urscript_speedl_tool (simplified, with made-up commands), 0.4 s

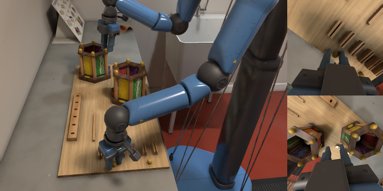R -146 505 1089, -10 99 -2, -79 -7 61, 30. L -73 698 580, -8 99 11, 79 0 61, 29. Base. Camera 726, 3 58 82, 100 -4 0

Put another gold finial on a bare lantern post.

right: speedl(in_tool([0.000, 0.000, 0.000, 0.00, 0.00, 0.00]), a=5)
right: rq_move(175)
left: speedl(in_tool([0.000, 0.000, 0.001, 0.00, 0.00, 0.00]), a=5)
left: rq_move(255)
set_base([0.000, 0.000, 0.000])
